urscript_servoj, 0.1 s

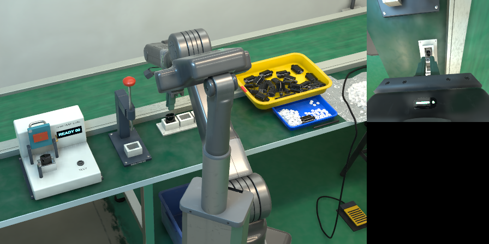R joints -42 65 50 4 65 -94, 590 419 107, -5 5 -100, 71 71 0, 10. Torso joints 478. Camera -978 -248 1430, 72 28 -63, 37 -93 1
servoj([-0.7411, 1.1390, 0.8696, 0.0759, 1.1360, -1.6455])
rq_move(231)
set_torso([0.478])

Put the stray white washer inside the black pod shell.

servoj([-0.7402, 1.1466, 0.8696, 0.0762, 1.1287, -1.6470])
rq_move(241)
